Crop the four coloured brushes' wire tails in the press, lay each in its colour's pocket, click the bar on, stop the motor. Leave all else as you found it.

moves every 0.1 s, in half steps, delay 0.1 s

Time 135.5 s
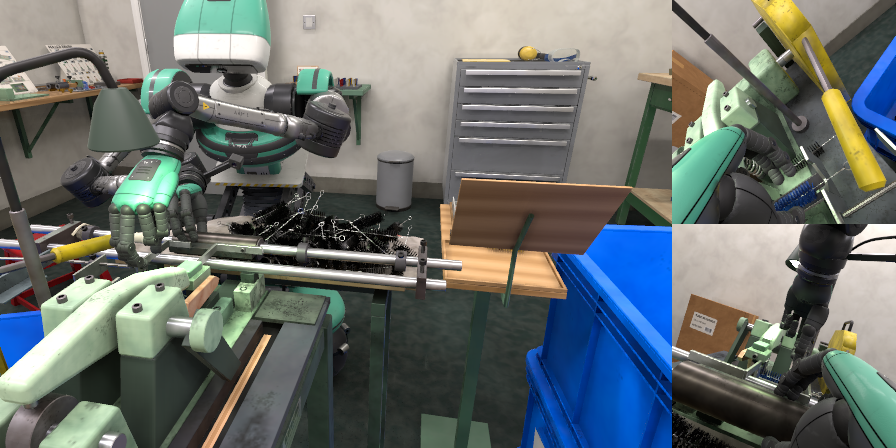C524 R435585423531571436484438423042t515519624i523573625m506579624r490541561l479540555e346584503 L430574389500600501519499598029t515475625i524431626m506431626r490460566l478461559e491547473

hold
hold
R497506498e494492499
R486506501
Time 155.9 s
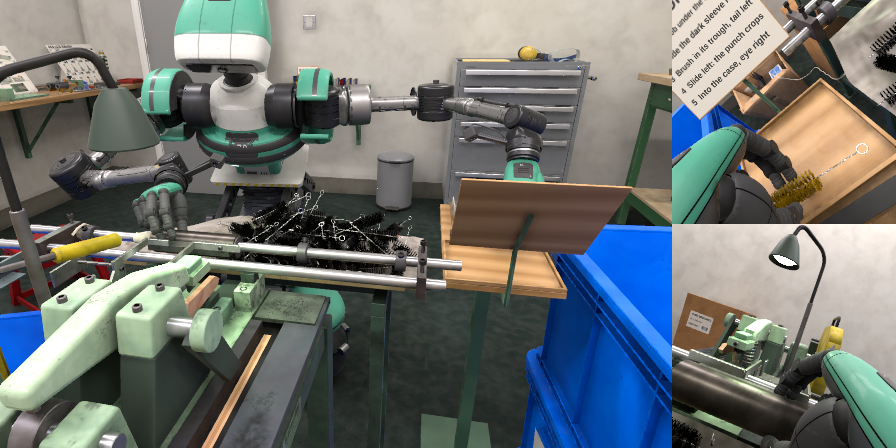C524 R425586425531571436485437423042t516520624i524573625m507579625r490541561l479540555e336581509 L580586444500600500525500597019t515471624i523437625m507437625r490460561l479461555e562542545

L423430489501496498500
L411430489501496498500r500499497l500499498
L409432488500496500500
L406436486500496500500
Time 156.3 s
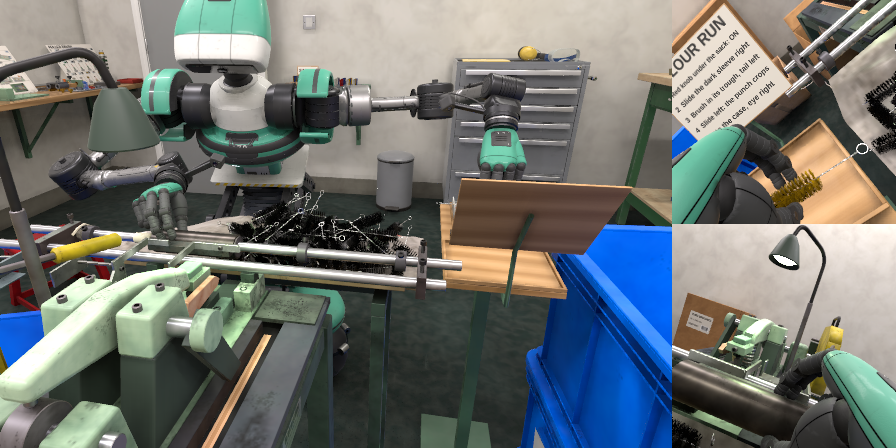C524 R425586425531571436485437423042t516520624i524573625m507579625r490541561l479540555e336582509 L566573442501600500522499598019t515471624i523437625m507437625r490460558l479460553e562542546

L404444482501496498500r499499499l500499499
L399462475500498496500
L394482467498500492500
L390494465498500492500r500499499l500499499
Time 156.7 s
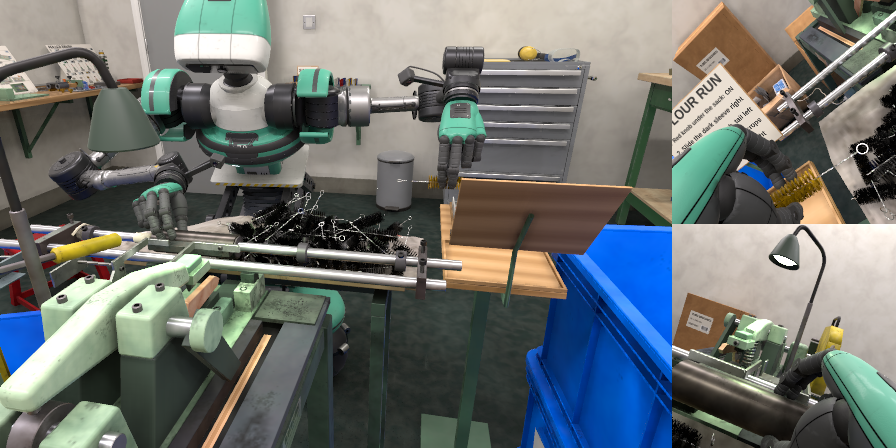C524 R425586425531571436485437423042t516520624i524573625m507579625r490541561l479540555e336581509 L543561437503600500519499598019t515471624i523437625m507437625r490458557l478459552e561543536

L390498465499500490500
L390500462497502489500
L390500462497502489500e471502415
L390498462497500489500e466498417
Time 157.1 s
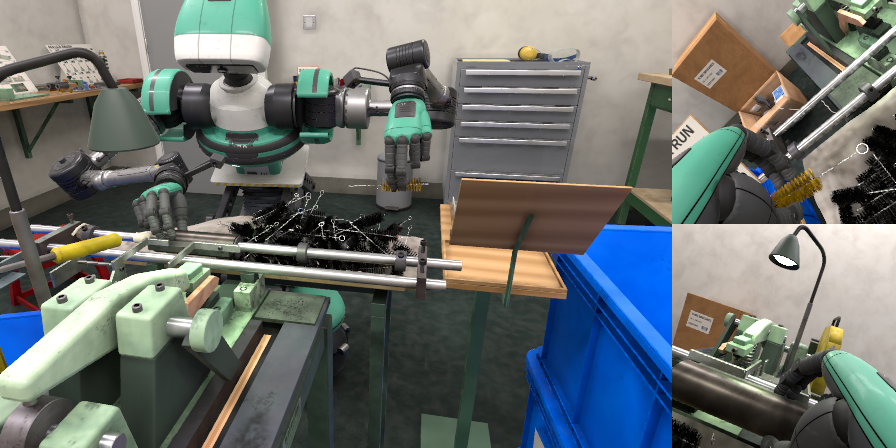C524 R425586425531571436485437423042t516520624i524573625m507579625r490541561l479540555e336581509 L523560430510600499520499598019t515471624i523437625m507437625r490458556l478458551e558544524

L392498463497500489500
L392500463497500489500
L392500463497500489500
L392500463497500489500
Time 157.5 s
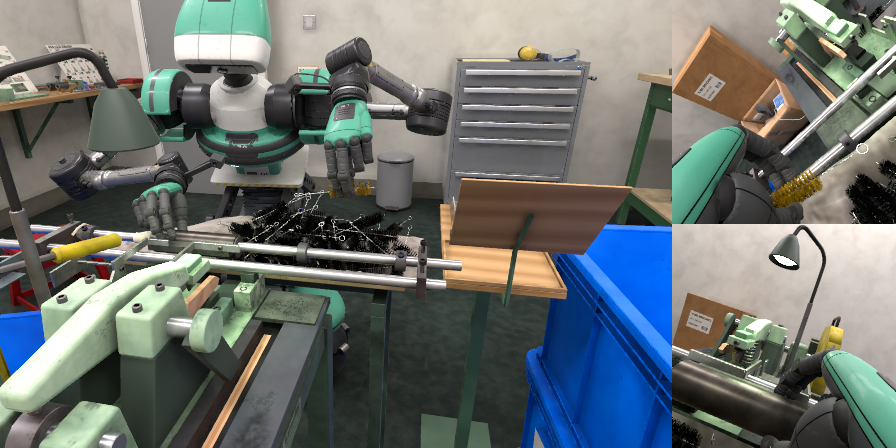C524 R425586425531571436485437423042t516520624i524573625m507579625r490541561l479540555e336582509 L498560421519598497519499598019t515471624i523437625m507437625r490458556l478458551e546544501

L392500463497500489500
L390498462497500489500e416484429
L390500462497500489500e413480439
L394504455494502490500
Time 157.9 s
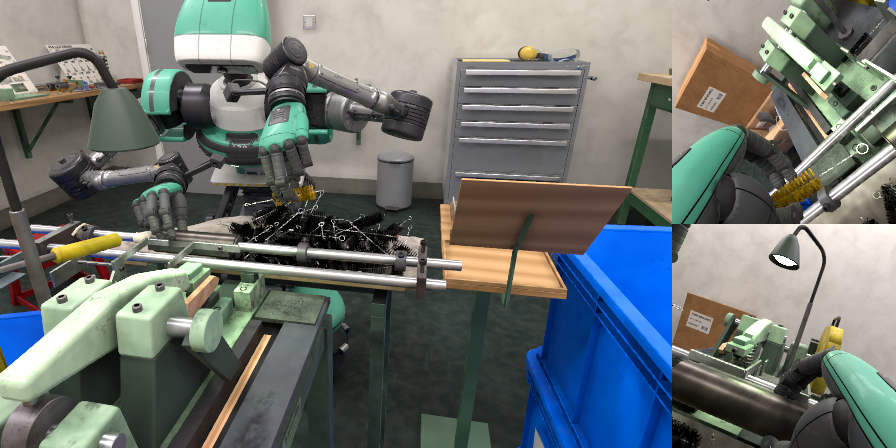C524 R425586425531571436485438423042t516520624i524573625m507579625r490541561l479540555e336581509 L475560413526596496519499598019t515471624i523437625m507437625r490458556l478458551e528541485

L402510446496502491500
L409516434496500491500
L416520427496500491500
L418524423496500491500
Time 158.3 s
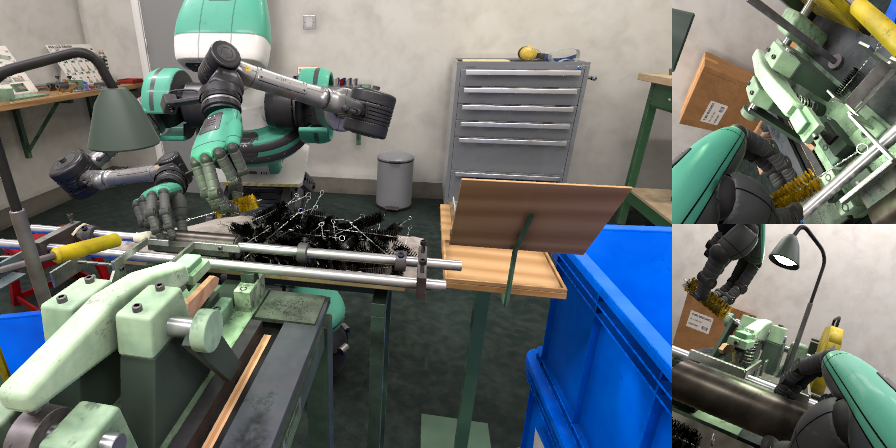C524 R425586425531571436485438423042t516520624i524573625m507579625r490541561l479540555e336581509 L454562401534594495519499598019t515471624i523437625m507437625r490458556l478458551e505539475

L422522423496502491500
L437518437495502492500
L457512456496500495500
L479506473497500498500
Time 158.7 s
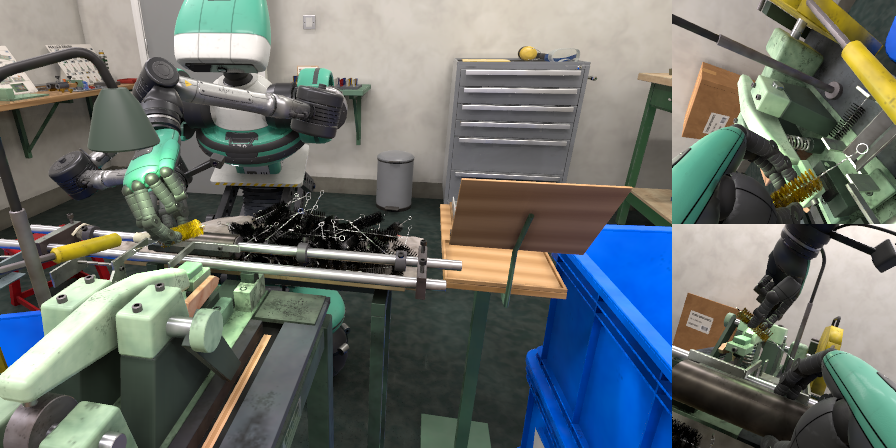C524 R425586425531571436485437423042t516520624i524573625m507579625r490541561l479540555e336581509 L440566387539592494519498598019t515471624i523437625m507437625r490458556l478458551e481538474

hold
hold
hold
hold
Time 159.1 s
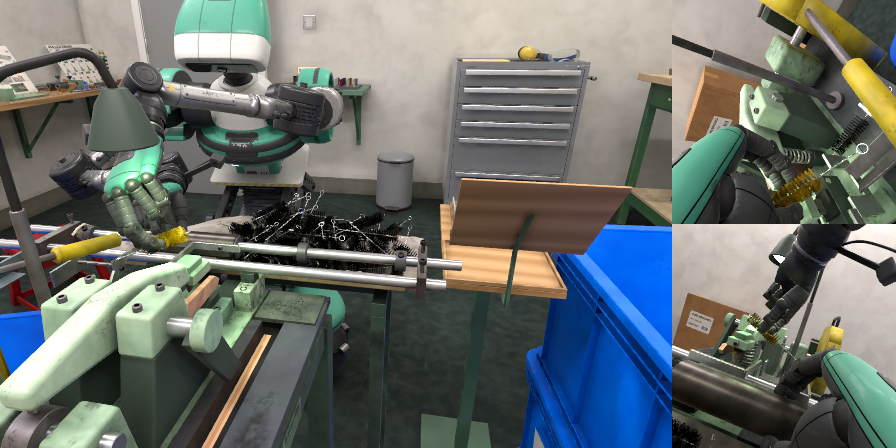C524 R425586425531571436485437423042t516520624i524573625m507579625r490541561l479540555e336581509 L438566385540591493519499598019t515471624i523437625m507437625r490458556l478458551e479538474

hold
L501502498
Lt502488497m499506498r500499500
hold
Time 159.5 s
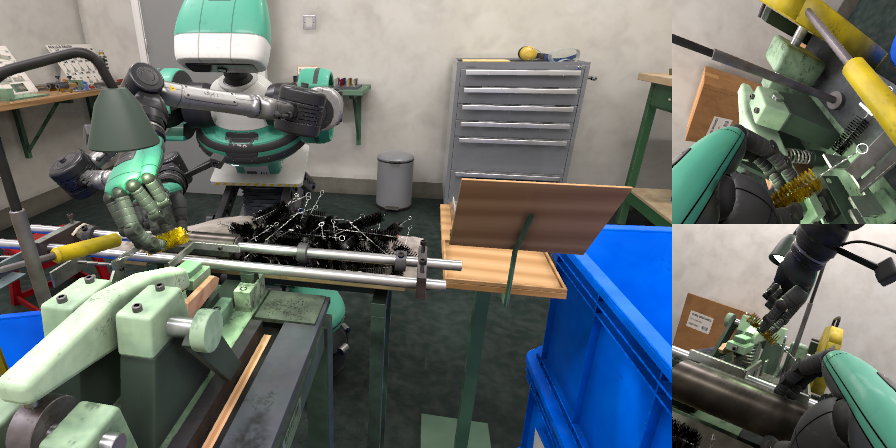C524 R425586425531571436485437423042t516520624i524573625m507579625r490541561l479540555e336581509 L438566385540591493519499598019t515471624i523437625m507437625r490458556l478458551e479538474

hold
hold
hold
hold
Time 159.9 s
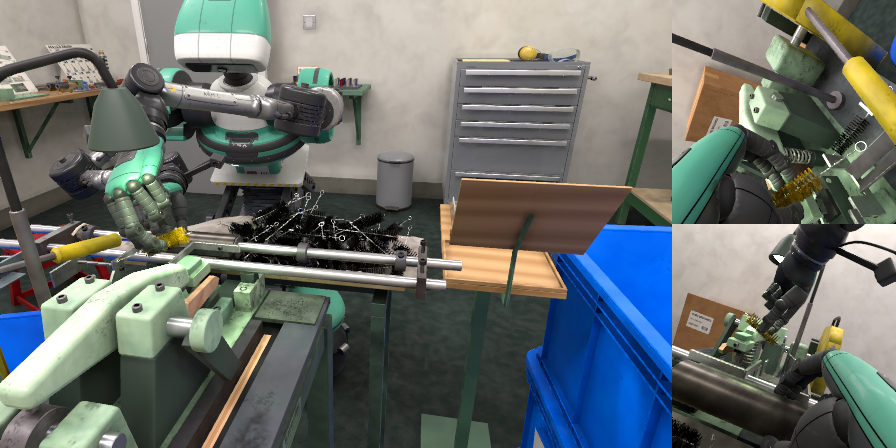C524 R425586425531571436485437423042t516520624i524573625m507579625r490541561l479540555e336581509 L438567385540591493519499598019t516471624i523437625m506438625r490457556l478458551e479538474

hold
hold
hold
hold
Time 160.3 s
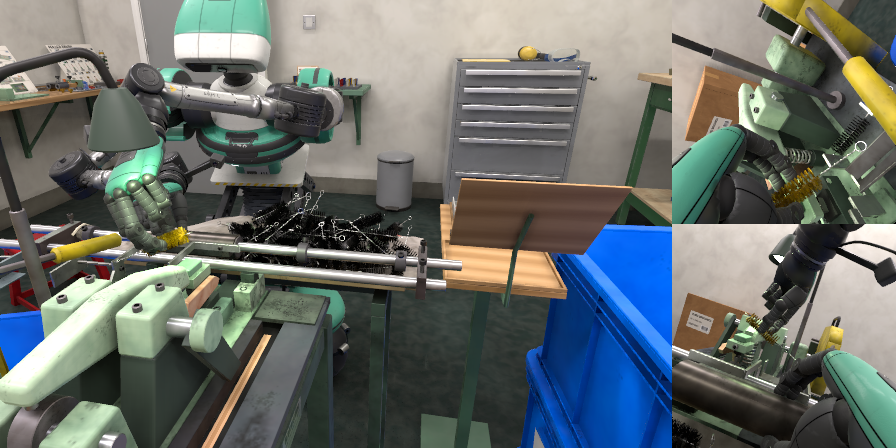C524 R425586425531571436485437423042t516520624i524573625m507579625r490541561l479540555e336581509 L438567385540591493519499598019t516471624i523437625m506438625r490457556l478458551e479538474

L485512502501500503500
L469524505500500507500
L459534506503502511500
L459538506502502515500
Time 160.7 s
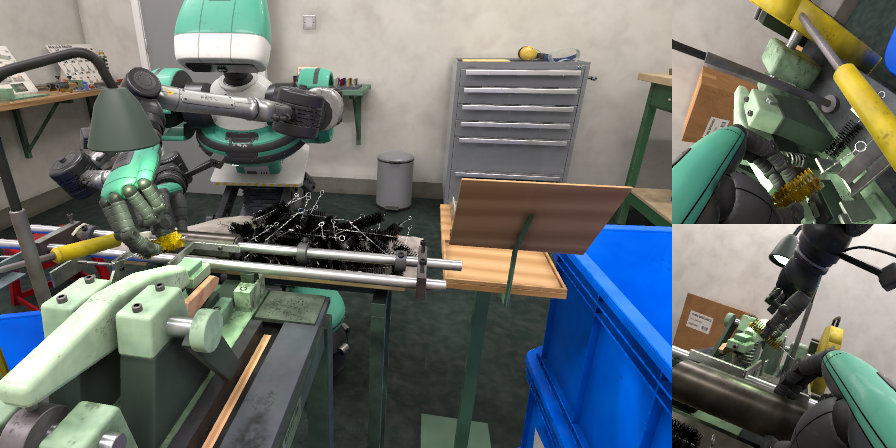C524 R425586425531571436485438423042t516520624i524573625m507579625r490541561l479540555e336581509 L434570385537593493520500598019t516471624i523437625m506438625r490457556l478458551e477540474

L469540505505502524500e513518494
L483536501506500529500t500488497
L498534499507500532500
L503530499508500530500
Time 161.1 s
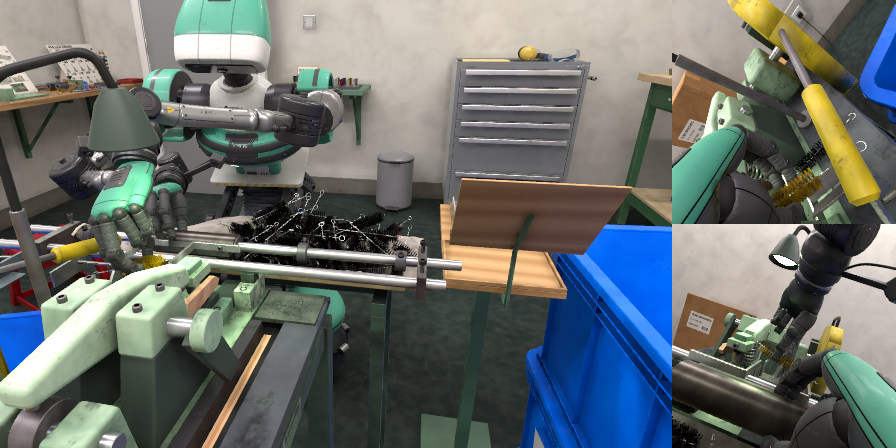C524 R425586425531571436485437423042t516520624i524573625m507580625r490541561l479540555e336582509 L428577386523597495520500598019t516471624i523437625m506438625r490457556l478458551e479543474

L505528499506500525500
L503524499503500518500
L503524499502500513500
L501522498504500509500
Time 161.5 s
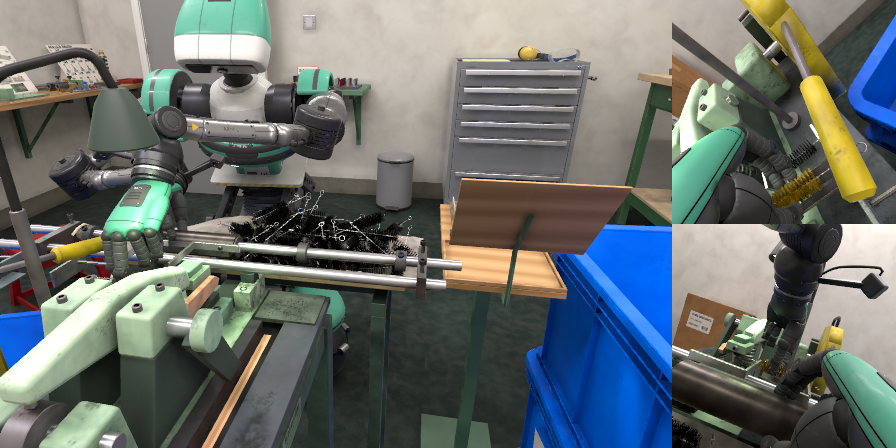C524 R425586425531571436485437423042t516520624i524573625m507579625r490541561l479540555e336582509 L428583386505600499520500598019t515471624i523437625m506437625r490457556l478458551e487549473

L501514498
hold
L500504500500500500500
hold
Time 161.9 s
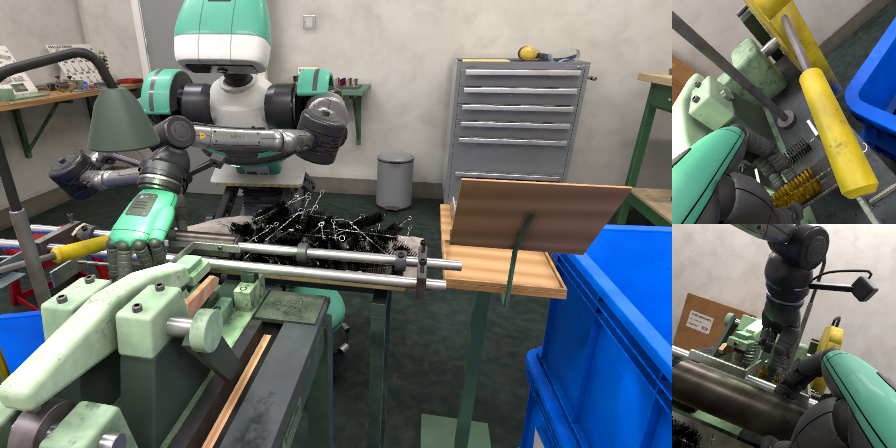C524 R425586425531571436485437423042t516520624i524573625m507579625r490541561l479540555e336582509 L428586386500600500520500598019t515471624i523437625m506437625r490457556l478458551e488551473

hold
hold
hold
hold
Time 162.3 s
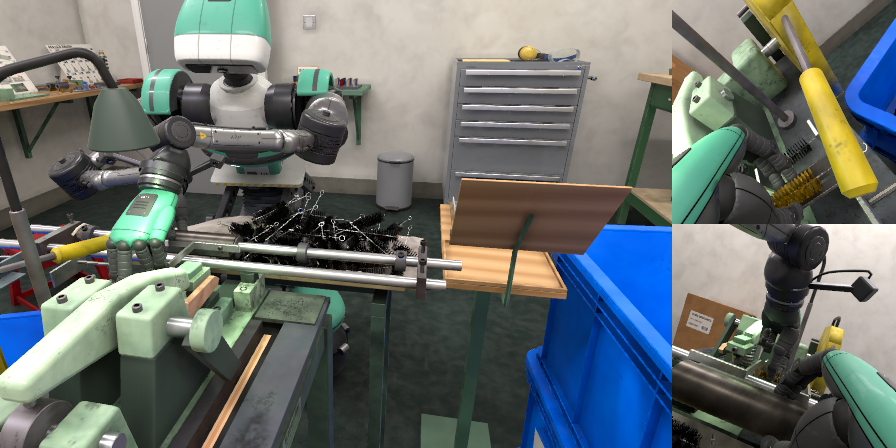C524 R425586425531571436485437423042t516520624i524573625m507579625r490541561l479540555e336582509 L428586386500600500520500598019t515471624i523437625m506438625r490457556l478458551e488551473

Lt500492498i500503499m500504498
Lt500498500i500501500m500501500
Lt500501500i500499500m500499500
Lt500501500i500498500m500498500
